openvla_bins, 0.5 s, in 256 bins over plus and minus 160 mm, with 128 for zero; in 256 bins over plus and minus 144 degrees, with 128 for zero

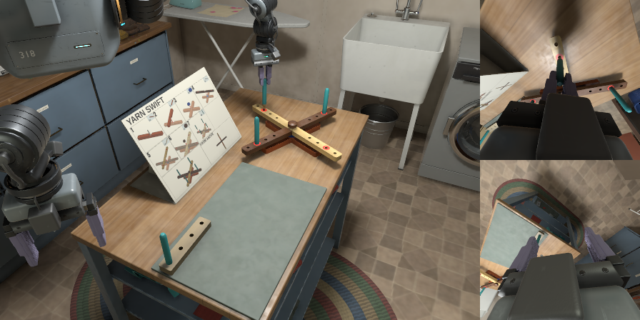R -280 138 585, 3 79 61, -94 23 -26, 94. L 96 -305 1393, 3 79 61, 98 -15 14, 17. Base. Camera 789, -3 -79 -61

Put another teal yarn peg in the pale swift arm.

128 128 128 128 128 128 255 127 134 133 128 128 128 42 128 128 128
